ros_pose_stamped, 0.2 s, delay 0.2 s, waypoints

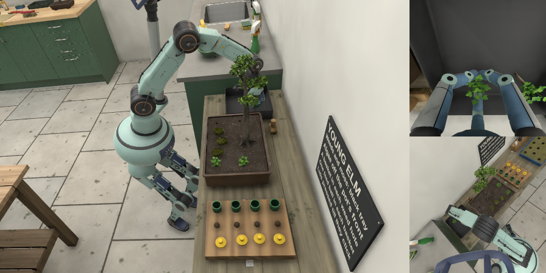R 411 317 40, 0 0 -100, 12 99 0, 4, tips 0 -7 146, 6 5 145, -13 8 144. Base. Camera 772 -783 911, -39 62 -68, 89 43 -12
pose: {position: {x: 0.4110, y: 0.3173, z: 0.0396}, orientation: {x: 0.059, y: 0.998, z: 0.002, w: 0.002}}
gripper: {position: 0.0042}
thumb: {thumb_x: 0.0000, thumb_y: -0.0075, thumb_z: 0.1456}
index: {index_x: 0.0058, index_y: 0.0050, index_z: 0.1453}
middle: {middle_x: -0.0131, middle_y: 0.0077, middle_z: 0.1443}
base: {forward: 0.0000, left: 0.0000, turn_left: 0.000}

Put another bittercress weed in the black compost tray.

pose: {position: {x: 0.4110, y: 0.3173, z: 0.0366}, orientation: {x: 0.059, y: 0.998, z: 0.002, w: 0.002}}
gripper: {position: 0.0201}
thumb: {thumb_x: 0.0000, thumb_y: -0.0200, thumb_z: 0.1452}
index: {index_x: 0.0166, index_y: 0.0113, index_z: 0.1451}
middle: {middle_x: -0.0224, middle_y: 0.0131, middle_z: 0.1451}
